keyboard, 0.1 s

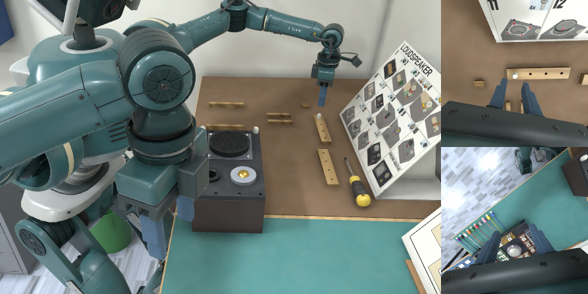R -59 347 325, 0 100 1, 42 -1 91, 56. L 328 576 1098, 0 100 0, -29 0 -96, 29. Base. Camera 656, 0 57 82, 100 0 0

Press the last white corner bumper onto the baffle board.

-
